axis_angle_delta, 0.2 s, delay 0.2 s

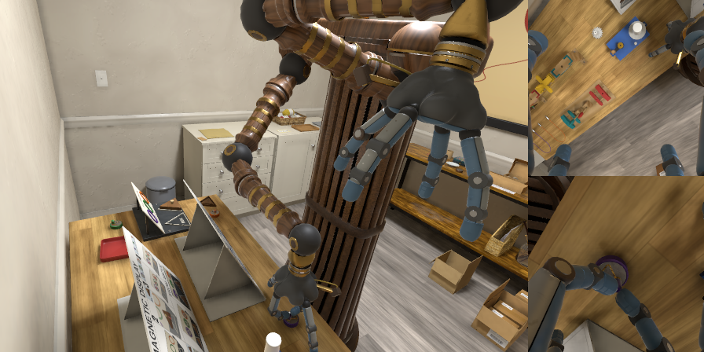R 429 293 33, 0 0 -100, 99 -15 0, 5, tips 0 -11 164, 126 0 172, 0 13 164, -126 0 172. L 490 508 581, 21 -1 -98, 0 -100 1, 195, tips 0 110 179, 110 0 179, 0 -110 179, -110 0 179. Base. Camera 898 710 772, -54 -72 -43, -82 56 10

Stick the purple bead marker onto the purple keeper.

right position: 0.0 0.0 -0.1; rotation: 0.93 -0.30 -0.22 0.1; gripper: 1.1; thumb: 0.0 -0.4 0.0; index: 0.0 0.0 0.0; middle: 0.0 0.3 0.0; ring: 0.0 0.0 0.0
left position: 0.0 0.0 0.0
base: 0.0 0.0 0.0
